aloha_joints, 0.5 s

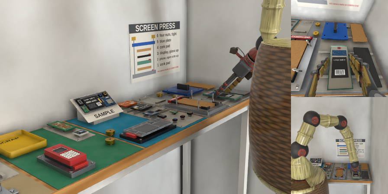R joints 56 30 62 74 117 34 11, 488 -423 33, 67 -9 -74, -3 -99 10, 74. Torso joints 416. Base. Camera -94 852 366, 60 -76 -25, -79 -61 -2
[0.972, 0.520, 1.079, 1.289, 2.044, 0.599, 0.184, 0.56, 0.416, 0.000, 0.000, 0.000]

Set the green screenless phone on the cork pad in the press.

[0.973, 0.520, 1.083, 1.286, 2.049, 0.605, 0.178, 0.52, 0.416, 0.000, 0.000, 0.000]
